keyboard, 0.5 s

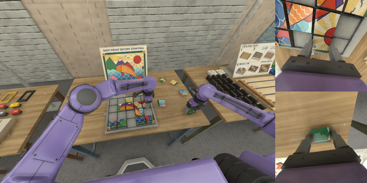R 379 584 338, 0 100 0, 98 0 20, 70. L 65 573 389, 0 100 0, -14 0 99, 55. Base. Camera 605, 0 75 66, 100 0 0

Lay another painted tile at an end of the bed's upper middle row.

R> x24 L> z15
